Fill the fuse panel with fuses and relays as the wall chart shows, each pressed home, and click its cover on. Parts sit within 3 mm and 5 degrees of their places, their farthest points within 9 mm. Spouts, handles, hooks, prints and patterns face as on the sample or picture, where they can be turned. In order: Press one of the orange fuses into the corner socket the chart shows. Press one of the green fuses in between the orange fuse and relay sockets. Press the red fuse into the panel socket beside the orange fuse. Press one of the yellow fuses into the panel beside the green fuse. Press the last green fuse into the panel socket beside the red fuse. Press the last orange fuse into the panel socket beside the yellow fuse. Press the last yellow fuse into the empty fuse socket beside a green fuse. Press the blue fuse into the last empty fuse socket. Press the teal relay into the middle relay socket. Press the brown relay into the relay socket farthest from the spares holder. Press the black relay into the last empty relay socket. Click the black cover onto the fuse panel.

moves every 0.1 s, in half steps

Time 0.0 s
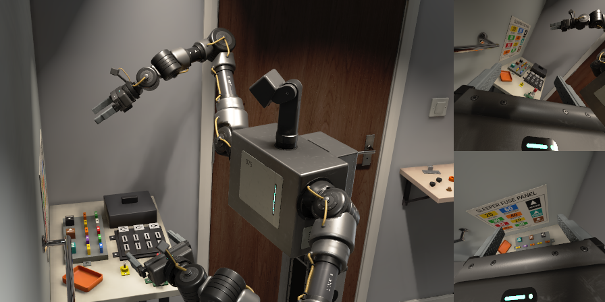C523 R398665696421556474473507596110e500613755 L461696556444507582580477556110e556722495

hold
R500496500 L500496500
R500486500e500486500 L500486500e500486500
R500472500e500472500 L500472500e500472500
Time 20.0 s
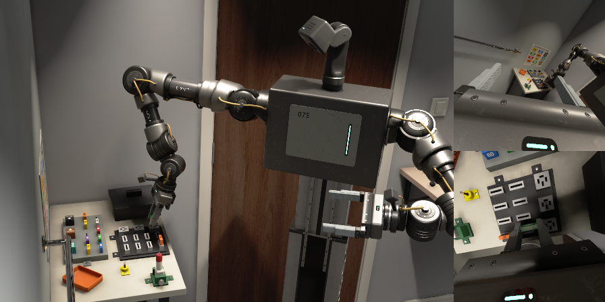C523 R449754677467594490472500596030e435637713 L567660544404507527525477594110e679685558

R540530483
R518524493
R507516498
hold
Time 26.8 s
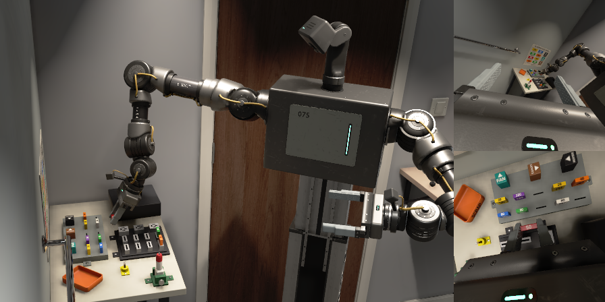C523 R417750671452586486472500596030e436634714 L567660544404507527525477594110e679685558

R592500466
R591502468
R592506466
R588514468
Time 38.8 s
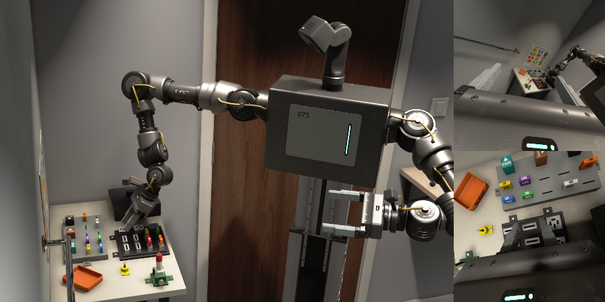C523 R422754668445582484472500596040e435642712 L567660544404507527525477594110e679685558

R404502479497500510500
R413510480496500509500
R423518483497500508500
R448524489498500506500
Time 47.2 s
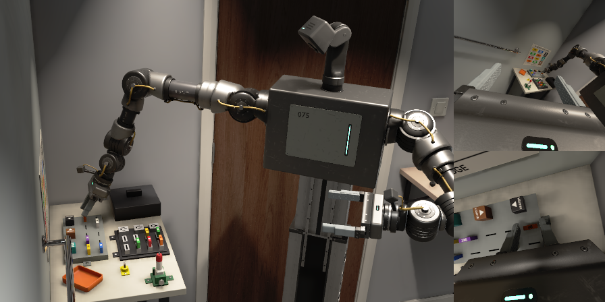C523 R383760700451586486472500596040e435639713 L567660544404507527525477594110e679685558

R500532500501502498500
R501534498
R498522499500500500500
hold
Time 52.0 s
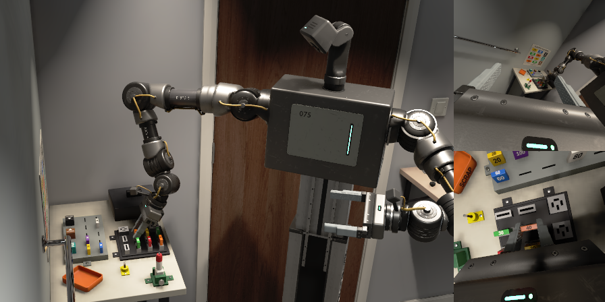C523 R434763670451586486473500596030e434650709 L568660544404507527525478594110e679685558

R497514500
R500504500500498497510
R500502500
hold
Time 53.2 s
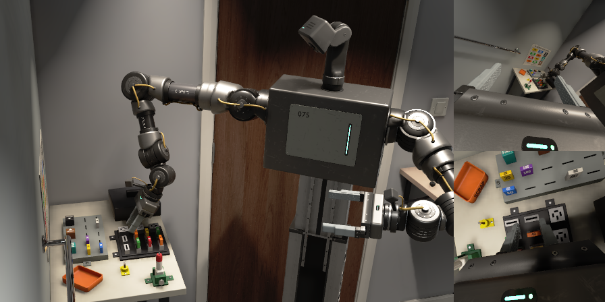C523 R428754667450585485472500596040e434642711 L567660544404507527525477594110e679685558

R421492452497500510500
R414500449497500510500
R411502449496500512500
R414502449496500512500
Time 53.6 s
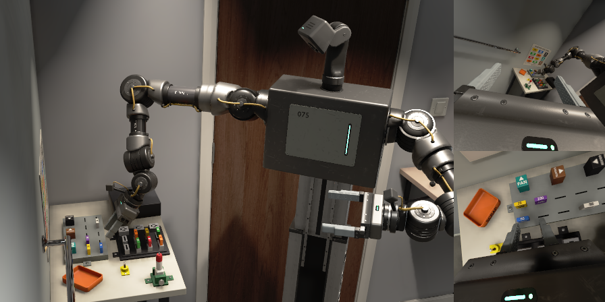C523 R410754656443580483472500596040e434645709 L567660544404507527525477594110e679685558

R418510452497500510500
R429518455497500510500
R453524470
R473522485499500504500
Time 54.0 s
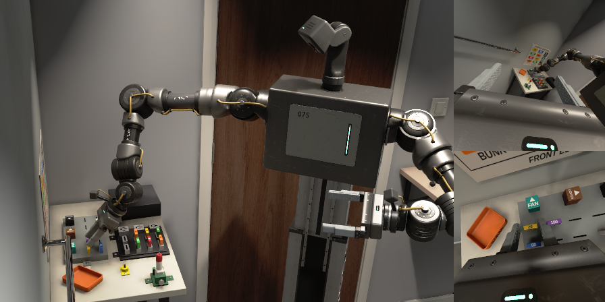C523 R398758648439577482472500596040e433653705 L567660544404507527525477594110e679685558

R491516496
R500508500
hold
R502500501
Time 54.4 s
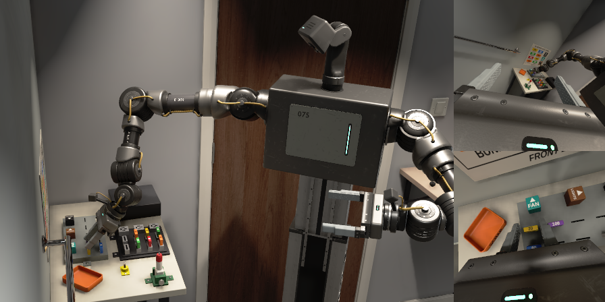C523 R397759648438577482472500596040e433655704 L567660544404507527525477594110e679685558

hold
hold
R500518500
R502532501498502499500
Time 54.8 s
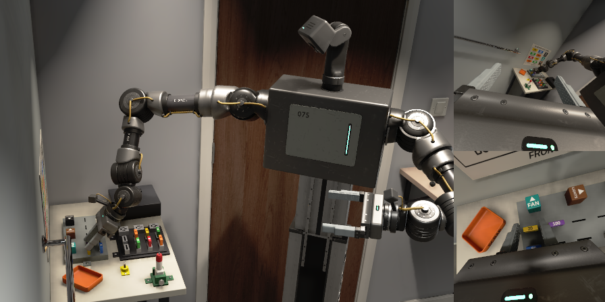C523 R397762648438577482472500596040e433656704 L567660544404507527525477594110e679685558

R502532501
R500522500
hold
hold
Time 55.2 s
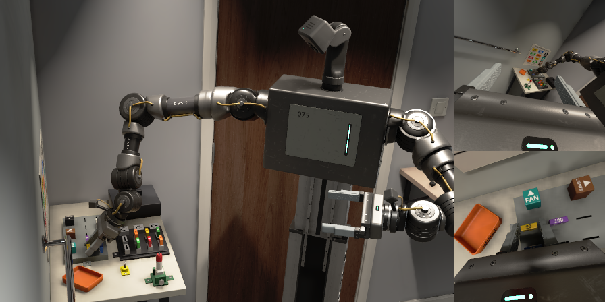C523 R397766648439577482473500596040e434660703 L567660544404507527525477594110e679685558

hold
R500500500499500502460
R500500500
hold
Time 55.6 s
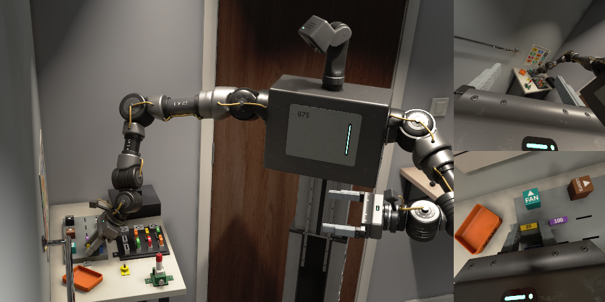C523 R397766648438576482473501596031e434660703 L567660544404507527525477594110e679685558

hold
hold
hold
R500492500
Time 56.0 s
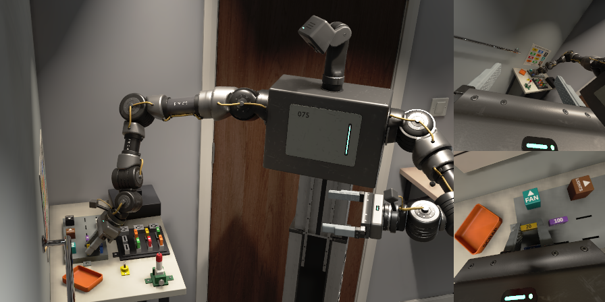C523 R397766648438576482473501596030e434660703 L567660544404507527525477594110e679685558

R500480500503500500500
R504462501
R512446501
R531440505
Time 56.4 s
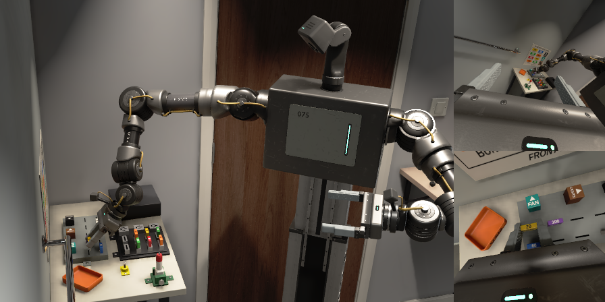C523 R399757649438577483473500596030e433655704 L567660544404507527525477594110e679685558

R556444512
R581460515
R593484519
R596510518
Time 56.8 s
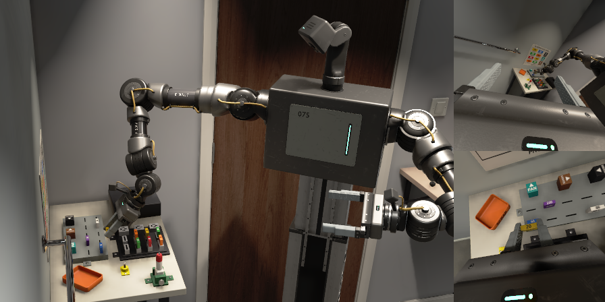C523 R416751652438576483472500596030e433649707 L567660544404507527525477594110e679685558

R588526515500498500500
R568534513
R540532510
R519524504
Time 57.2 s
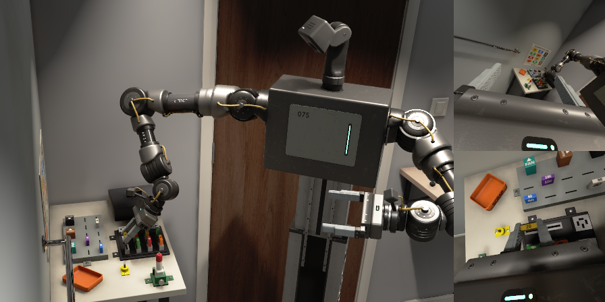C523 R428757654438577482472499596030e434655706 L567660544404507527525477594110e679685558

R504514501
R501506498
hold
hold
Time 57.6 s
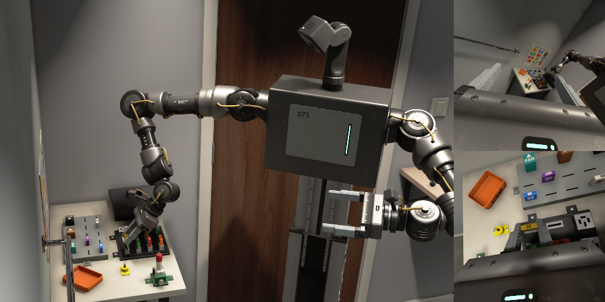C523 R428758654438577482472500596030e434657706 L567660544404507527525477594110e679685558

hold
R500502500498502499500
R500506500
R500512500
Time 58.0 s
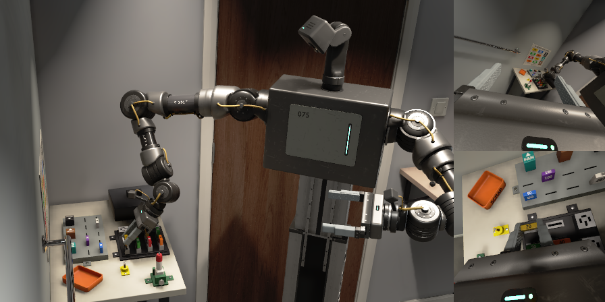C523 R428759654438577482473500596030e434657706 L567660544404507527525477594110e679685558

R500514500
R500520500
R500526500
R497530500
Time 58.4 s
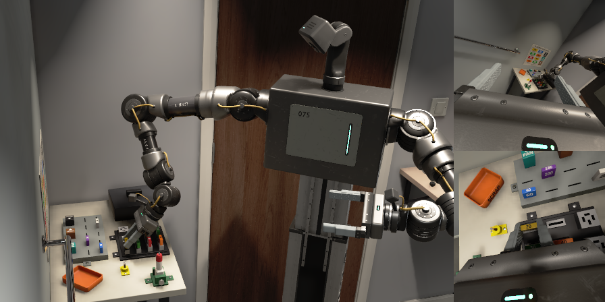C523 R428762654437576482473500596030e434660706 L568660544404507527525478594110e679685558

R496528499
R493530500
R491530498
hold
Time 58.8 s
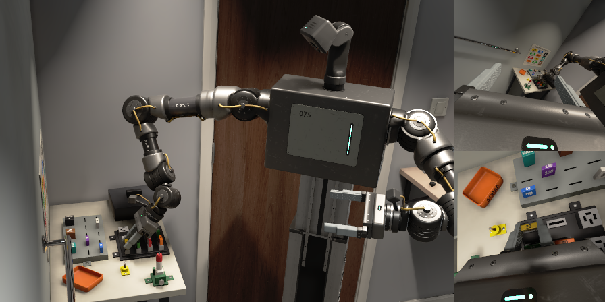C523 R428763654437576482473500596030e435662705 L568660545404507527525478594110e679685558

hold
hold
hold
R496514499
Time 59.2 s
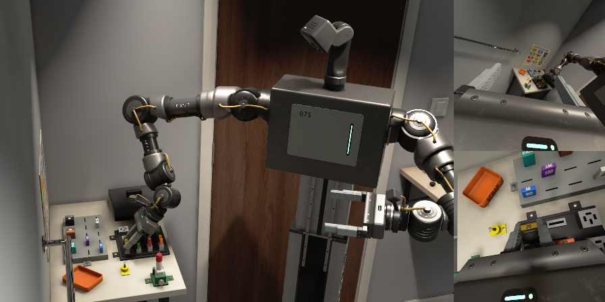C523 R428763654437576482473500596030e435662705 L568660545404507527525478594110e679685558

R500504500500500497510
R500502500
hold
hold
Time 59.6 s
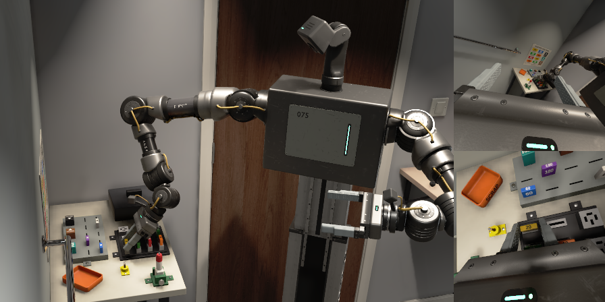C523 R428763654438576482473501596040e435662706 L567660544404507527525477594110e679685558

R504496501
R502484501
R497474500503500500500
R491462498
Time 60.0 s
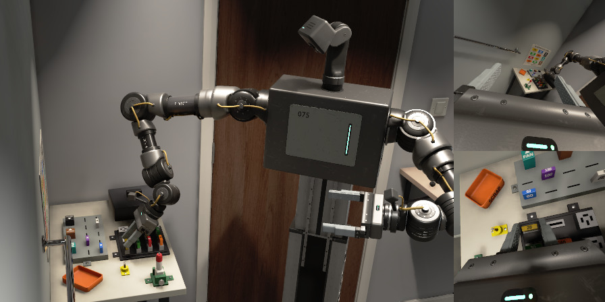C523 R428760654438577483473500596040e434659706 L567660544404507527525477594110e679685558

R481458496501498496500
R456468492503498490500
R432484492505500484500
R419506492507502480500
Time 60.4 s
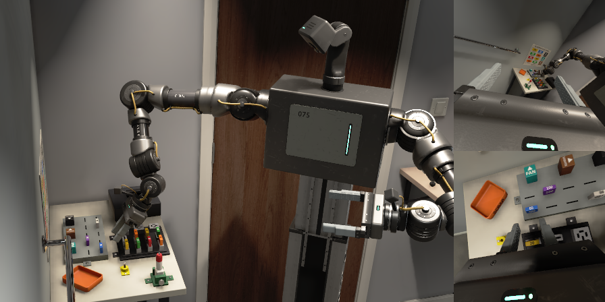C523 R420754653443581483472500596040e433650707 L568660544404507527525477594110e679685558

R419520492507500480500
R445526494505500486500
R471524496502500494500
R492516497
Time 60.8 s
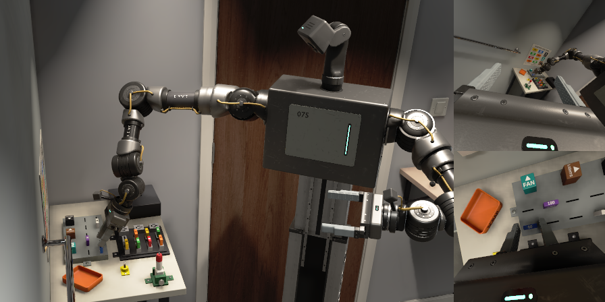C523 R407759651452586486472500596040e433651706 L567660544404507527525477594110e679685558

R500508500
R502502501500500500500
hold
hold
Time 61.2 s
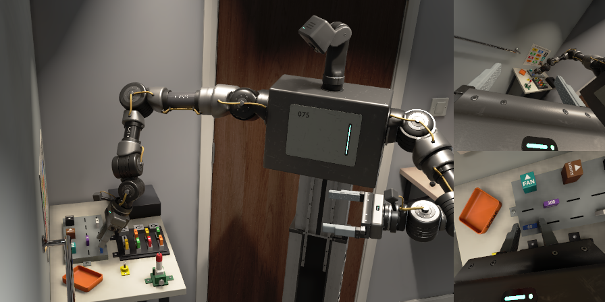C523 R407760651452587486472500596040e433652705 L567660544404507527525477594110e679685558

R500516500
R500530500
R500532500
R500522500
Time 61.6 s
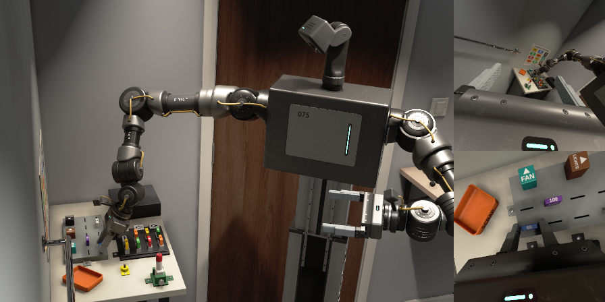C523 R407765651452586486472500596040e433655704 L567660544404507527525477594110e679685558

R500512500
R502504501
hold
R502500501498500499460
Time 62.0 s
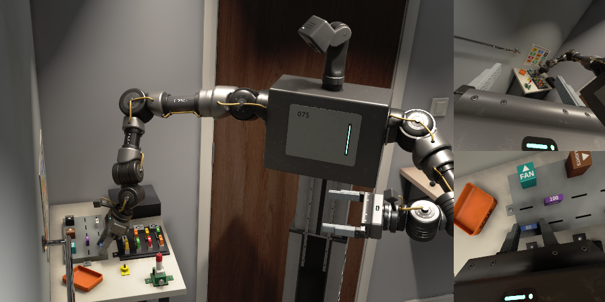C523 R407766651452586486472500596040e433657704 L567660544404507527525477594110e679685558

R500500500
R500500500500500500500
hold
R501496498
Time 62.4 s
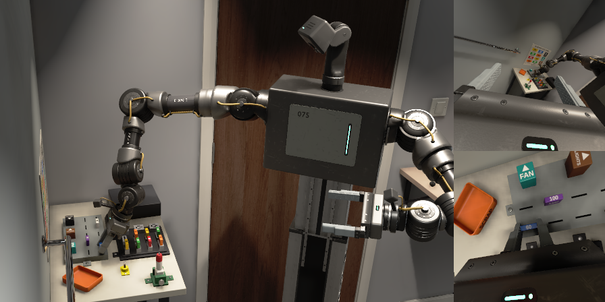C523 R407766651452587486472500596030e433656704 L567660544404507527525477594110e679685558

R501486498
R500472500
R504454505
R510442510
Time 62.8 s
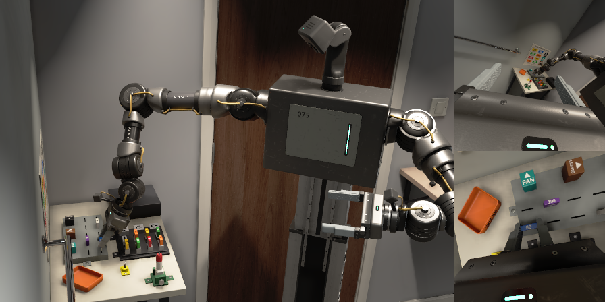C523 R408759652452587486472500596030e433652705 L567660544404507527525477594110e679685558

R525440523
R538450536
R550474547
R553496549e507474520
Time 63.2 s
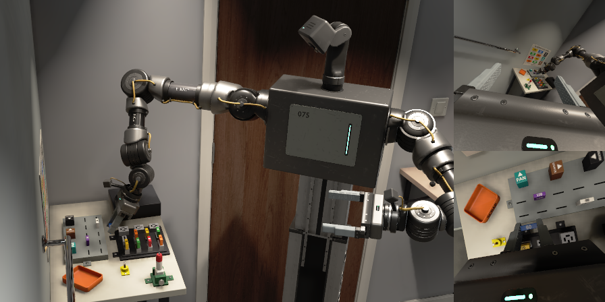C523 R416751659452587486472500596030e434641709 L567660544404507527525477594110e679685558

R552518548
R545530540
R530532530
R515528516
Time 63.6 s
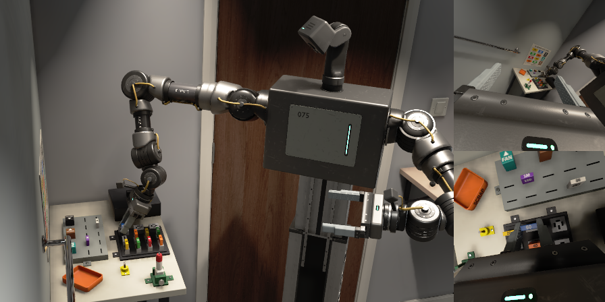C523 R424756667452587486472500596030e434642711 L567660544404507527525477594110e679685558

R505520506
R502510501
hold
hold
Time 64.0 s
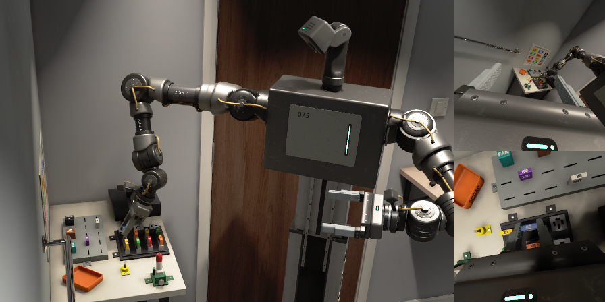C523 R424758667452587486472500596030e434644711 L567660544404507527525477594110e679685558

R503504500
R503508500
R503512500
R500516500
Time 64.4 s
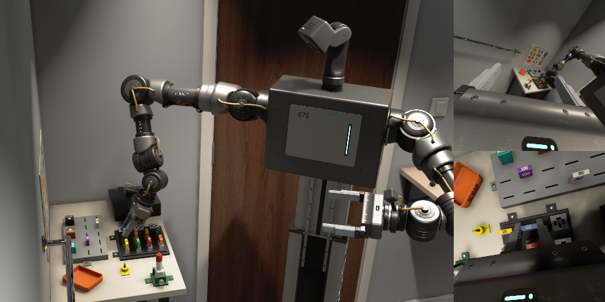C523 R425760667452587486472500596030e434645710 L567660544404507527525477594110e679685558

R499522502
R499526502
R497528500
R496528499
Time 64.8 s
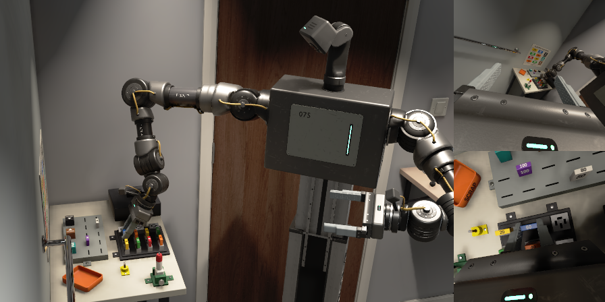C523 R425762667451586486472500596030e434648709 L568660544404507527525478594110e679685558

R494530498
R494532498
hold
hold
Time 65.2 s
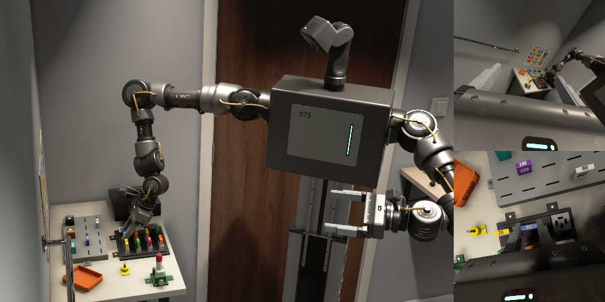C523 R425763667451586486473500596030e434649709 L568660545404507527525478594110e679685558

hold
hold
R497514500
R500504500502498497510
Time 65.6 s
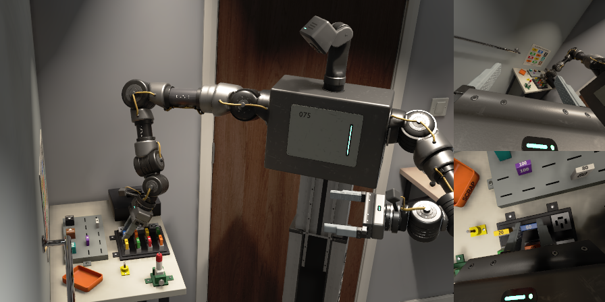C523 R425763667451586486472500596030e434649709 L568660544404507527525477594110e679685558

R500502500
R500502500501500498500
hold
R503496500
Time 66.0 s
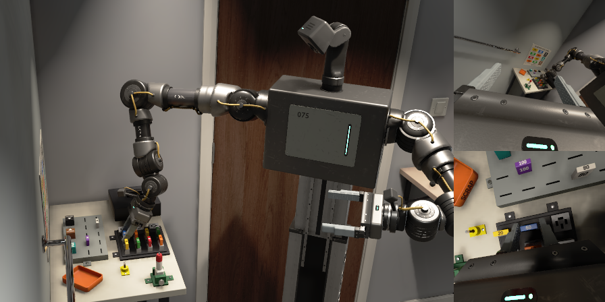C523 R425764667452587486472500596040e434649709 L567660544404507527525477594110e679685558

R503484500
R498472499
R490460497
R480456493
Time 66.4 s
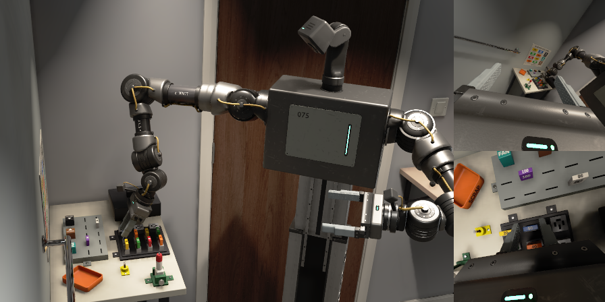C523 R423757667452587486472500596040e434644710 L567660544404507527525477594110e679685558

R455466480
R431480466
R409494458
R399498455
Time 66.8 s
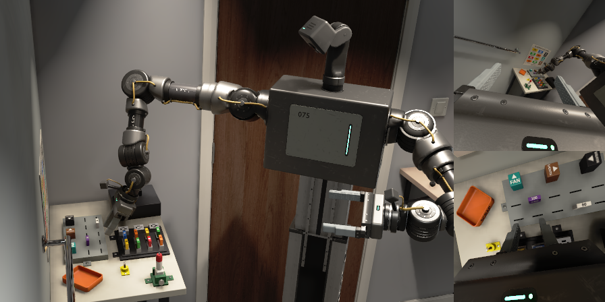C523 R409754660452587486472500596040e434642710 L567660544404507527525477594110e679685558

R397502454
R399502455
R409510458
R420520463
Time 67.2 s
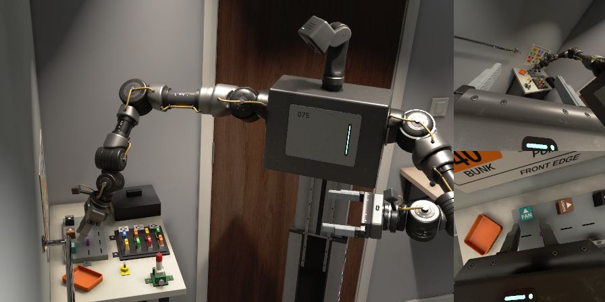C523 R389755651452587486472500596040e433649706 L567660544404507527525477594110e679685558

R445526474
R471524486
R491516496499500502500
R500508500
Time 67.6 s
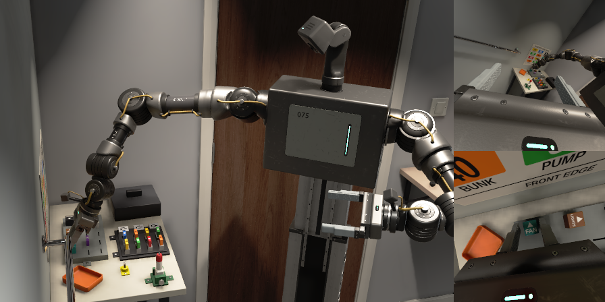C523 R383760648452587486472500596040e433656702 L567660544404507527525477594110e679685558

hold
hold
hold
hold
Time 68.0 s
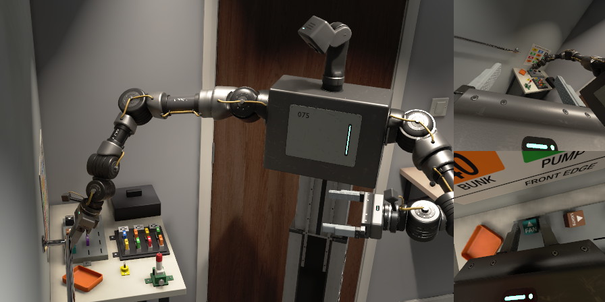C523 R383760648452587486472500596040e433656702 L567660544404507527525477594110e679685558

hold
R499516502
R497532500
R500534500
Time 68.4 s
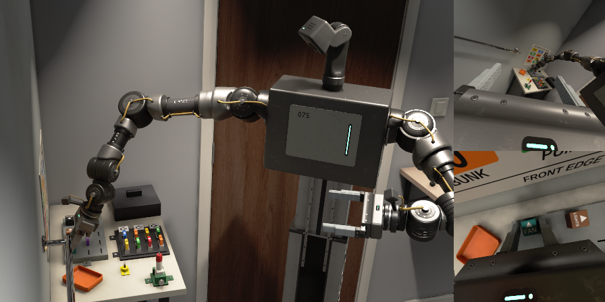C523 R383763648452587486472500596040e433659700 L567660544404507527525477594110e679685558

R500522500
R500510500
hold
hold
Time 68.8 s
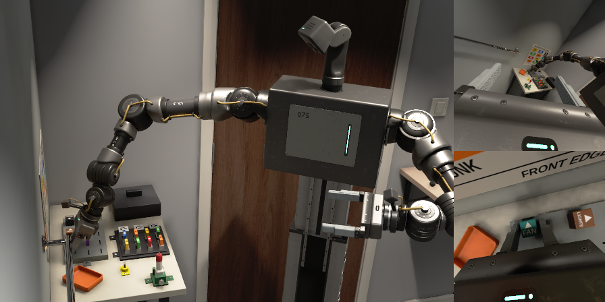C523 R383766648452587486472500596040e433661700 L567660544404507527525477594110e679685558

R502500501500500500460
R500500500
hold
hold
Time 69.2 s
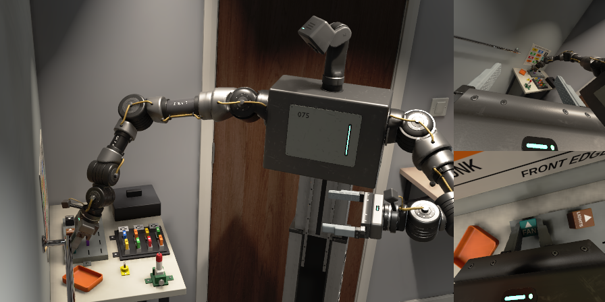C523 R383766648452587486472500596029e433661700 L567660544404507527525477594110e679685558

R500498500
R500486500
R502470501
R506452505
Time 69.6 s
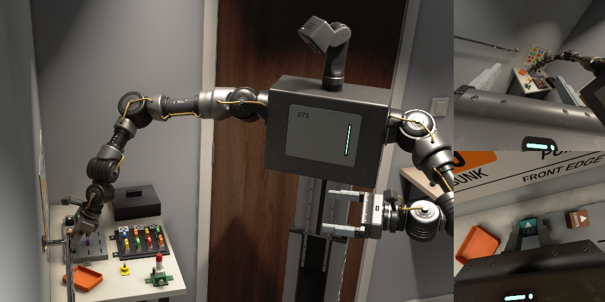C523 R383762648452586486472500596029e433659701 L567660544404507527525477594110e679685558

R516440509
R537440527
R560452544
R574472557
